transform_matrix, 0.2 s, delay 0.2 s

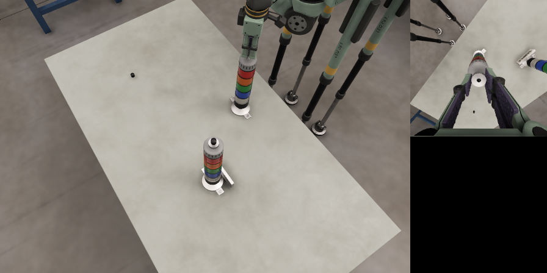R 517 65 350, 0 0 -100, 75 66 0, 27. Base. Camera 1010 578 1117, -24 -38 -89, -84 55 -1
matrix: -0.664 0.748 -0.002 0.517 0.748 0.664 -0.001 0.065 0.000 -0.002 -1.000 0.350; gripper: 0.027
base: 0.000 0.000 0.000

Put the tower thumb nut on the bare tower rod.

matrix: -0.664 0.748 -0.001 0.516 0.748 0.664 -0.001 0.065 0.000 -0.001 -1.000 0.340; gripper: 0.022
